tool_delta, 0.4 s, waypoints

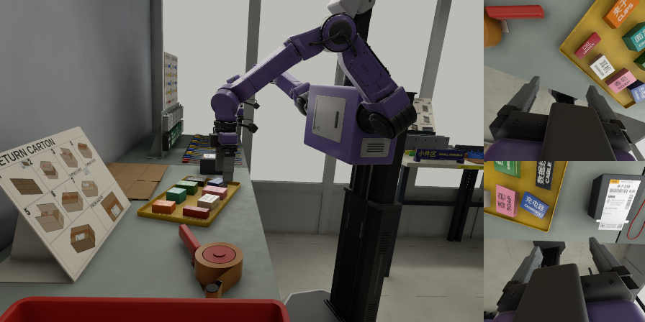R -22 238 1308, -1 100 0, -27 0 96, 94. L -39 272 901, -1 100 0, -27 0 96, 94. Base. Camera 438, 1 25 97, 100 -5 0

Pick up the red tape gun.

R507497502500499500500 L505498504500499500500 B590507595
